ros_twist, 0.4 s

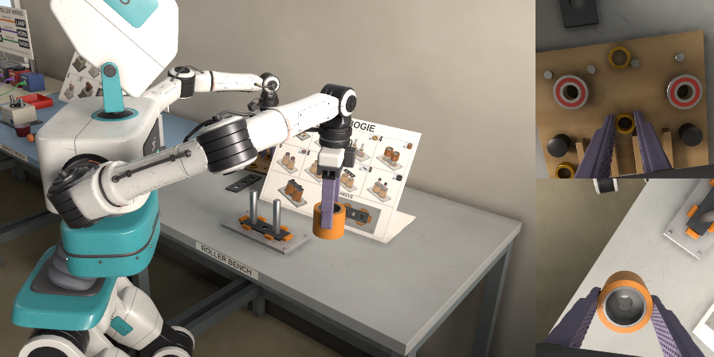R 539 -98 968, 0 0 -100, 30 95 0, 69. L 434 638 826, 0 0 -100, -83 56 0, 28. Base. Camera 358 -1155 1519, 4 92 -40, 100 -4 1

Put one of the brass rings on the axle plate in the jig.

right_twist: {linear: {x: 0.062, y: -0.046, z: 0.002}, angular: {x: 0.01, y: -0.01, z: -0.10}}
right_gripper: {position: 0.059}
left_twist: {linear: {x: -0.062, y: -0.151, z: 0.073}, angular: {x: 0.01, y: -0.01, z: 0.26}}
left_gripper: {position: 0.000}
cmd_vel: {linear: {x: 0.000, y: 0.000}, angular: {z: 0.000}}
